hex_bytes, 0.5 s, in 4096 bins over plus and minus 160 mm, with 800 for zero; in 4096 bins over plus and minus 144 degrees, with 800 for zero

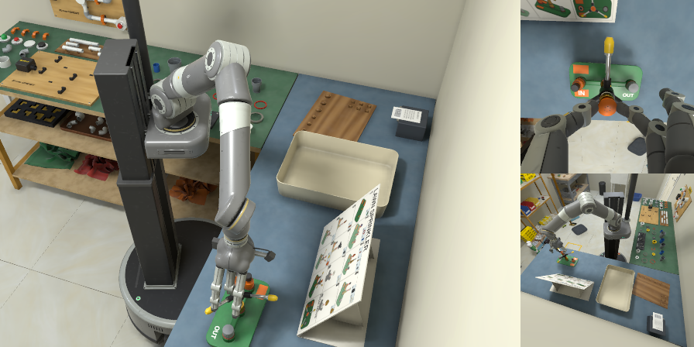R -67 1229 808, -2 100 -3, -31 -3 -95, 28, tips 0 -27 176, 30 96 176, 0 25 178, -30 94 176. Base. Camera 1413, 0 71 70, 100 0 0

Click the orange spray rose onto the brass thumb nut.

800800800800800800CB580076C8258008008008008D783F800800800800800800
